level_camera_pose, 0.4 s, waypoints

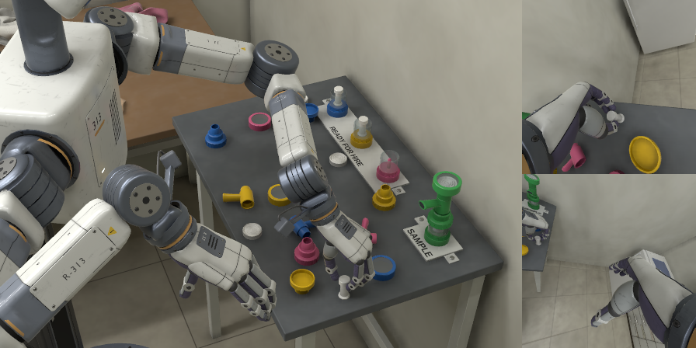R -58 867 732, 0 100 0, 99 0 -14, 96, tips 15 -12 123, 21 106 124, 4 106 125, -13 107 122, -28 104 102. L 147 1137 998, 0 100 0, -86 0 51, 21, tips 15 -27 125, 24 -61 126, 6 -64 125, -10 -40 66, -21 -39 60. Base. Camera 1186, -1 66 75, 100 1 0
R486717433500600500599500486096t500500500i500500500m500500500r500500500l500500500 L537784500500600500414500551021t500500500i500500500m500500500r500500500l500500500 B500500500

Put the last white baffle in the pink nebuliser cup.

L538778504500600500414500550001t500499499i500503500m500509500r500499499l499500500
